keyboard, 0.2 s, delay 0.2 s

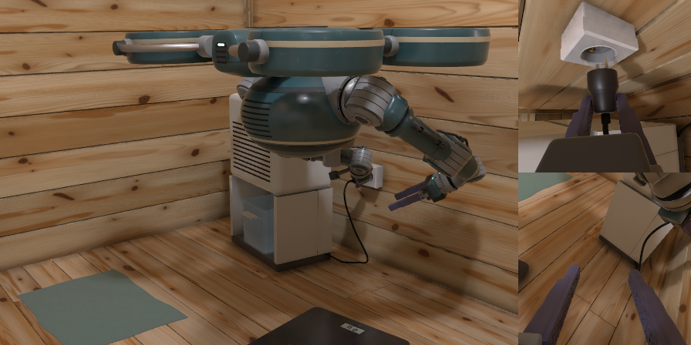R 379 476 1569, -71 51 48, 44 -20 87, 56. L 309 486 1842, 8 49 87, 37 79 -48, 26. Camera 782, 0 24 97, 100 1 0

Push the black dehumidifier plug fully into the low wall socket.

L> x26
